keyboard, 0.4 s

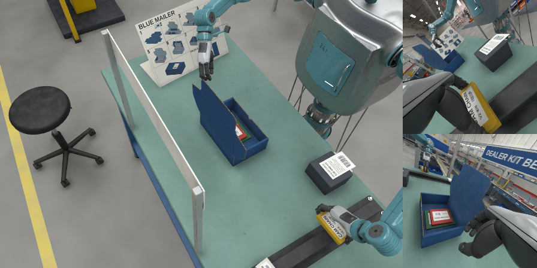R 38 953 943, 22 96 -16, -34 -8 -94, 26, tips 15 26 125, 21 67 125, 4 67 125. L 441 1044 344, -1 100 2, 51 2 -86, 96, tips 16 16 121, 21 -106 124, 4 -104 125. Base. Camera 1135, 0 83 56, 100 0 0

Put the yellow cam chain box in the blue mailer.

R> x1 L> a55 r32 w74 x4 thumb -2 0 0
